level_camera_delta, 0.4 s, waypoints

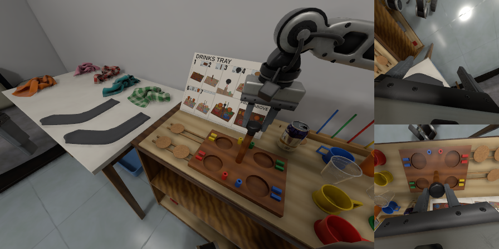R 184 239 274, -1 100 0, -93 -1 38, 38. L -359 200 148, 0 100 0, -98 0 -22, 110. Base. Head -13 41. Camera 444, 0 66 75, 100 0 0

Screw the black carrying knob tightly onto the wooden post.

R501505501500501500491 L500500500 B500500500
